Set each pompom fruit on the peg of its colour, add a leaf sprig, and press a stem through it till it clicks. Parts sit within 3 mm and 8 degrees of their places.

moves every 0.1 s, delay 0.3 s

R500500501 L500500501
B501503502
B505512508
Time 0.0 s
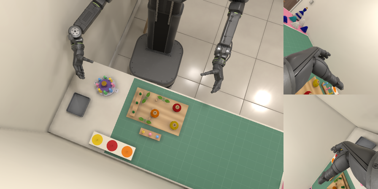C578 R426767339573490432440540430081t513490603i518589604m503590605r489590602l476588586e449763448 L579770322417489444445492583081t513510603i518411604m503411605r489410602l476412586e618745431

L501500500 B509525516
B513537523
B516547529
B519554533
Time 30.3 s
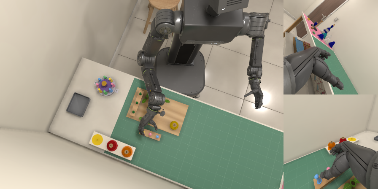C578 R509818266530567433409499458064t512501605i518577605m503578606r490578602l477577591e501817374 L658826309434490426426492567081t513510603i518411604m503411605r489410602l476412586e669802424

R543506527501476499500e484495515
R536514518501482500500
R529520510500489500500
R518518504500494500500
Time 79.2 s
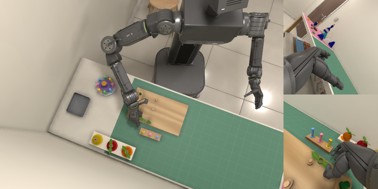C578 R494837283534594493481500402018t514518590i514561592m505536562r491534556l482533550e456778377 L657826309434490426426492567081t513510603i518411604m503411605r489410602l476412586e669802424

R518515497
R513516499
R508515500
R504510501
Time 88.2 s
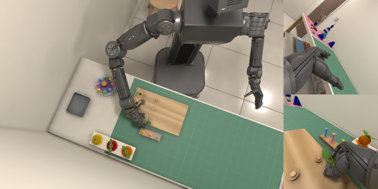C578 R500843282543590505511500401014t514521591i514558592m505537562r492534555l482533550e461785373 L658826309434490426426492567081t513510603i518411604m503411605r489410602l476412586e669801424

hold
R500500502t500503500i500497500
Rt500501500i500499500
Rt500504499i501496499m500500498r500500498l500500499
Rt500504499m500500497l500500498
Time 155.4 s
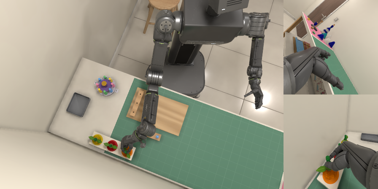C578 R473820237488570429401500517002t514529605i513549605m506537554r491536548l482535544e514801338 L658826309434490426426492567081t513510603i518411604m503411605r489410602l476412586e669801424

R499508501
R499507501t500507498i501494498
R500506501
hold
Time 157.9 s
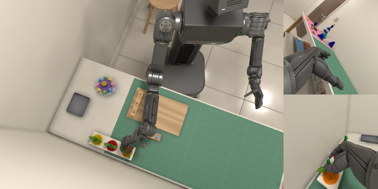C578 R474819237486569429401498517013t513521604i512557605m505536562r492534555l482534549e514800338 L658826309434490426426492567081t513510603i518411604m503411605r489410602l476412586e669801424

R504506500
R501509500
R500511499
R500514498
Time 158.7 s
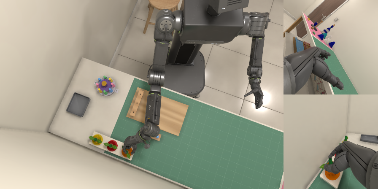C578 R478818236485569429402497517013t513521604i514557605m505537562r492534555l482534549e516800337 L658826309434489426426492567081t513510603i518411604m503411605r489410602l476412586e669801424

R499507499i497501501
R499501500i496501501
R498497501
R496494501
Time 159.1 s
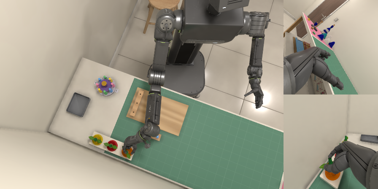C578 R478819236485568428402496517012t513521604i515556605m505537562r492534555l482534549e516800337 L658826310434489426426493567081t513510603i518411604m503411605r489410602l476412586e669801424

R491495503i497501500
R487498504
R488506505i500500499
R492515504
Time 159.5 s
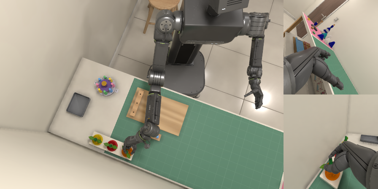C578 R477818236486569429401497517013t513521604i512557606m505537562r492534555l482534549e516800338 L658827309434490426426492567081t513510603i518411604m503411605r489410602l476412586e669802424

R495519502
R498517501
R499512501
R499507501
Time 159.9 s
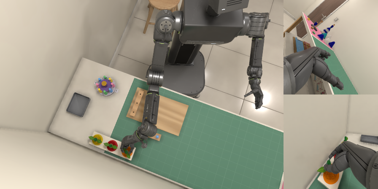C578 R474819237486569429401498517013t513521604i512557605m505537562r492534555l482534549e514801338 L658826309434490426426492567081t513510603i518411604m503411605r489410602l476412586e669801424

hold
hold
R500500501
hold
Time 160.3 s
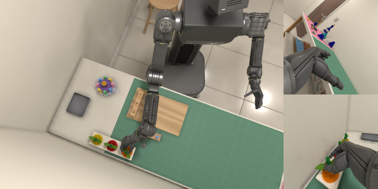C578 R474824237486569429401498517013t513521604i512557605m505537562r492534555l482534549e514801339 L658826309434490426426492567081t513510603i518411604m503411605r489410602l476412586e669801424

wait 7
Rt500505500i501496500l501499501
hold
Ri500496500
Rt499504500i500496500
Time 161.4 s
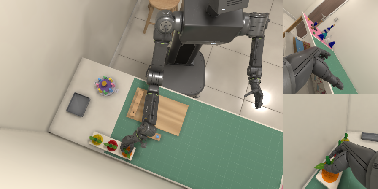C578 R474825237486569429401498517013t513521604i512557605m505537562r492534555l482534549e514801339 L658826309434490426426492567081t513510603i518411604m503411605r489410602l476412586e669801424

Rt499504500i500496500
Rt500504500i501496500
Rt500502500i500499500
Rt501506498i501494498m500500499r500500499l500500499
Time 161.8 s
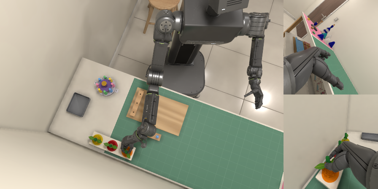C578 R474825237486569429401498517005t513527605i513552605m505537562r492534555l482533550e514801339 L658826309434490426426492567081t513510603i518411604m503411605r489410602l476412586e669801424

Rt501507498i501493498m500500497r500500497l500500498
Rt501508498i501492498
Rm500500497l501500498
R499497501m500500497r500500498l501500498
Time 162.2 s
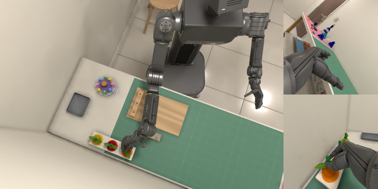C578 R474825237486569429401498517001t513529604i513550605m505537562r492534555l482533550e514801339 L658826309434490426426492567081t513510603i518411604m503411605r489410602l476412586e669801424

R500496501r500500498
R500495501m500500497r500500498l500500498
hold
Rm500500498r500501498l500500498
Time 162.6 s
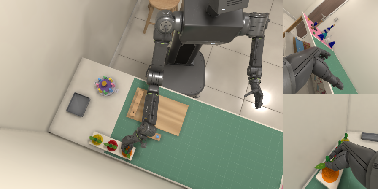C578 R473824237486569429401498517001t513530605i513550605m505537558r492534552l483533547e514801339 L658826309434490426426492567081t513510603i518411604m503411605r489410602l476412586e669801424

hold
R499499501
hold
Rm500500499r500501499l500501499
hold
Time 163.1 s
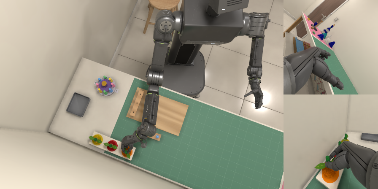C578 R474823237486569429401498517001t513530605i513550605m505537555r492535549l482533545e514801339 L658826309434490426426492567081t513510603i518411604m503411605r489410602l476412586e669801424

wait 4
R499500501500492500500e486504507
R498500501500485500500e476508515
R497501502500479500500
R497501502500476500500
R497501502500475500500
R497500501500474500500
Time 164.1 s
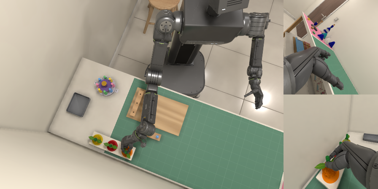C578 R473823237490569429401497511001t513530605i513550605m505537554r492535548l482534544e511802340 L658827309434490426426492567081t513510603i518411604m503411605r489410602l476412586e669801424

R497500501500474500500
R497501500500474500500
R497501500500475499500
R497500500499476499500
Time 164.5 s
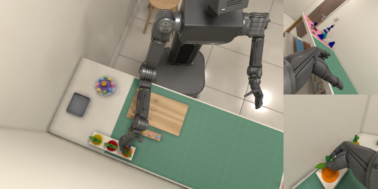C578 R473824237509570429401497484001t513530605i513550605m505537554r492535548l482534544e503804346 L658826309434490426426492567081t513510603i518411604m503411605r489410602l476412586e669802424

R497500501499483499500
hold
R499500501500496500500
hold
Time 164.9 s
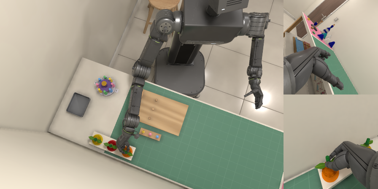C578 R473825237529570435409498458001t513530605i513550605m505537554r492535548l482534544e494803350 L658826309434490426426492567081t513510603i518411604m503411605r489410602l476412586e669802424

hold
hold
R500499501
hold
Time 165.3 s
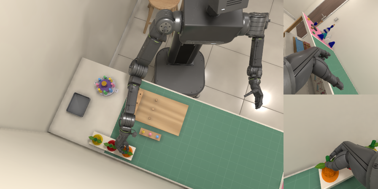C578 R473825237534569437413498450001t513530605i513550605m505537554r492535548l482534544e491802351 L658826309434490426426492567081t513510603i518411604m503411605r489410602l476412586e669802424

hold
Rt500505498i501495498l500501500
Rt500502499i500498499l500501500
Rt500499500i500501500l500499500
Rt500499500i500501500l500499500
Rt500498500i500502500
Rt500498500i499503500
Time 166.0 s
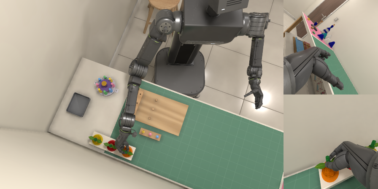C578 R473825237534570437413498450002t513529604i513550605m505537554r492536548l482534544e491802351 L658826309434490426426492567081t513510603i518411604m503411605r489410602l476412586e669802424

Rt500494500i499506500m500500501r500500501l500500501
Rt500491500i499508500m500500502r500500503l501500503
Rm500499506
Ri500504500r500500503l501499504
Rm500500504
Rm500501503r500500502l500500503
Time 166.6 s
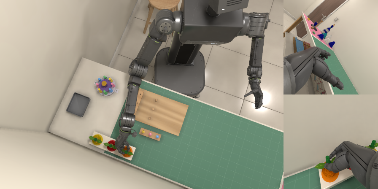C578 R473825237534570437413498450011t513523605i512556605m506537555r492535549l482533545e491802351 L658826309434490426426492567081t513510603i518411604m503411605r489410602l476412586e669802424

R499497502m500500502l500500501
R497486507m500500502l500500501e491498506
R493473514r500499501l500500501
R487460523
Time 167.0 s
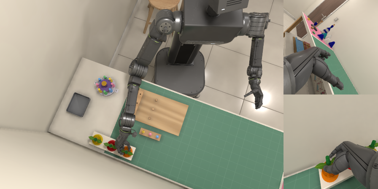C578 R473825237534570437413498450017t512518605i512560605m506537561r492535553l482533549e491802351 L658826309434490426426492567081t513510603i518411604m503411605r489410602l476412586e669802424

R483452531
R480449537r500499501
R479450539
R481457536
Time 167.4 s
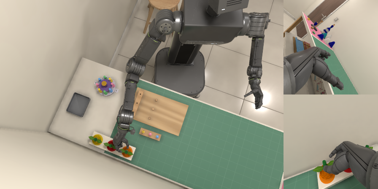C578 R470816241534570437413498450017t512518605i512560605m506536562r492535554l482533550e487801354 L658826309434490426426492567081t513510603i518411604m503411605r489410602l476412586e669801424

R484465530
R490477520
hold
hold
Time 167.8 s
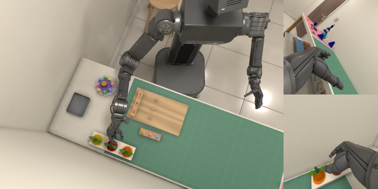C578 R464801253534570437413498450017t512518605i512560605m506536562r492534555l482533550e478800362 L658826309434490426426492567081t513510603i518411604m503411605r489410602l476412586e669801424

hold
hold
hold
hold
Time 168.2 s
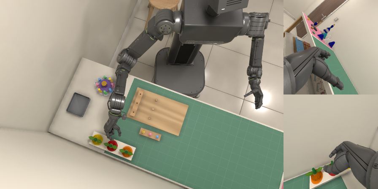C578 R462797256534570437413498450017t512518605i512560605m506536562r492534555l482533550e475798365 L658826309434490426426492567081t513510603i518411604m503411605r489410602l476412586e669802424

R500499501
hold
hold
hold
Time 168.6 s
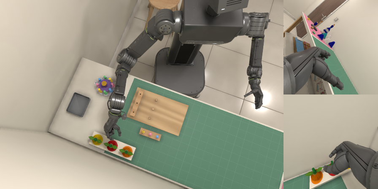C578 R462797257534570437413498450017t512518605i512560605m506536562r492534555l482533550e475798365 L658826309434490426426492567081t513510603i518411604m503411605r489410602l476412586e669801424

hold
hold
hold
hold
